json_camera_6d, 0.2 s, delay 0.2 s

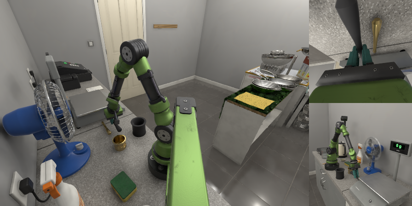R -260 114 840, -23 62 75, -82 30 -49, 15. Camera 1441, 0 -86 -50
{"arm": {"position": [-0.260, 0.114, 0.840], "rotation": [0.528, 0.728, -0.437, -0.818, 0.296, -0.494], "gripper": 0.015}}

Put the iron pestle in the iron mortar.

{"arm": {"position": [-0.202, 0.055, 0.791], "rotation": [0.308, 0.702, -0.642, -0.951, 0.233, -0.202], "gripper": 0.000}}
